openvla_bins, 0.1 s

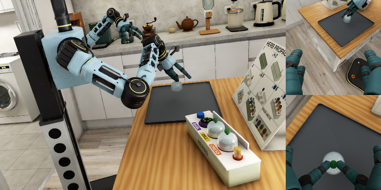R 174 -94 1185, 60 62 51, 41 31 -86, 112, tips 19 -80 124, 19 79 125, -19 13 131, -19 -13 131. L -59 -355 1481, 59 75 -28, -72 34 -61, 112, tips 19 66 131, 19 -66 131, -19 -66 131, -19 66 131. Camera 1385, -15 -91 -39

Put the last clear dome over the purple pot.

131 132 109 129 139 133 255 128 128 128 128 128 128 128 128 128 128 128 128 128 128 128 128 128 128 255 128 128 128 128 128 128 128 128 128 128 128 128
